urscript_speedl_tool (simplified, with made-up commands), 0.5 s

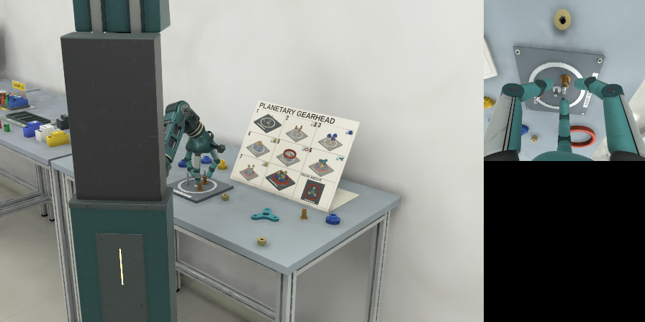R -134 679 1737, -1 100 7, -92 2 -39, 40, tips 0 -29 152, 24 14 152, -24 14 152. Base. Camera 745, 0 34 94, 100 -1 0

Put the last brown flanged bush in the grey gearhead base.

speedl(in_tool([0.161, -0.125, -0.060, 0.00, 0.04, 0.31]), a=5)
rq_move(144)
set_thumb([0.000, -0.008, 0.000])
set_index([0.006, 0.004, 0.000])
set_middle([-0.008, 0.005, 0.000])
set_base([0.000, 0.000, 0.000])
